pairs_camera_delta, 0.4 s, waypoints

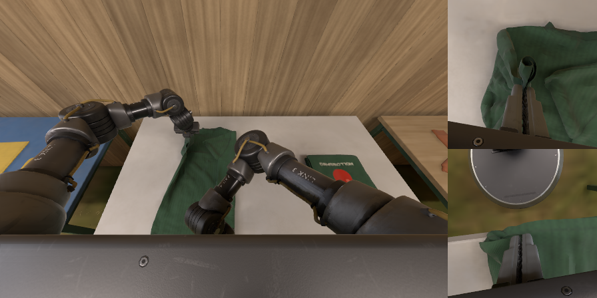R -17 362 593, 0 57 82, -100 8 -6, 3. L -177 -81 795, -5 19 98, 100 2 5, 4. Base. Head 0 55. Camera 750, 0 -57 -82

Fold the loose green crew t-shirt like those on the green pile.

R: position x=-5 y=+8 z=+8 rotation rx=+0.0 ry=+2.4 rz=+4.0 grip=+2 | L: position x=+52 y=+20 z=+28 rotation rx=+0.0 ry=-2.5 rz=+1.4 grip=-1 | base forward=+0 left=+0 turn_left=+0.0
